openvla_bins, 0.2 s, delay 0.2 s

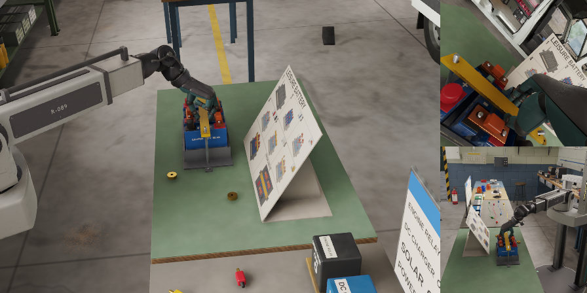R -51 -100 1695, 6 89 45, 99 -10 5, 22, tips 14 28 122, 24 65 123, 5 65 123, -8 28 64, -17 31 56. Base. Camera 949, -5 -84 -54

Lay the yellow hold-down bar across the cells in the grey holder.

128 127 128 128 128 128 65 128 128 128 128 128 128 128 128 128 128 128 127 128 128 128 128 128 128
